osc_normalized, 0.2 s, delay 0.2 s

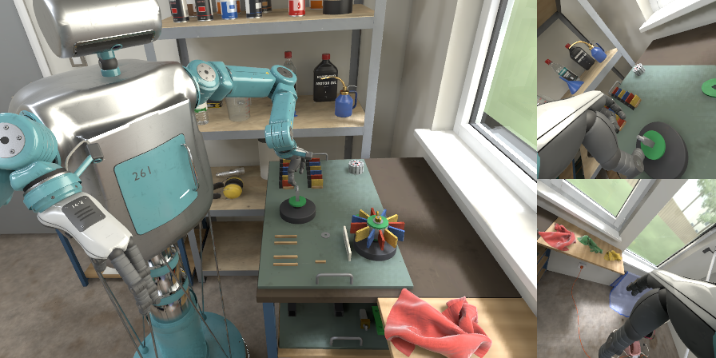R 390 -267 1178, 0 0 -100, 100 0 0, 96, tips 15 -12 123, 21 106 124, 4 106 125. L 262 404 954, 1 0 -100, 24 -97 0, 40, tips 15 -9 117, 15 -85 118, 6 -43 73. Base. Camera 770 -412 1541, -52 68 -52, 81 58 -6

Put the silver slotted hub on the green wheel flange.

[0.000, 0.000, 0.000, 0.000, 0.000, 0.000, -1.00, 0.000, 0.000, 0.000, 0.000, 0.000, 0.000, 0.000, 0.000, 0.000, 0.000, 0.000, 0.000, 0.000, 0.000, 0.000, 0.09, 0.000, 0.014, 0.013, 0.006, -0.029, 0.019, 0.000, 0.000, 0.024, 0.000, 0.000, 0.000]
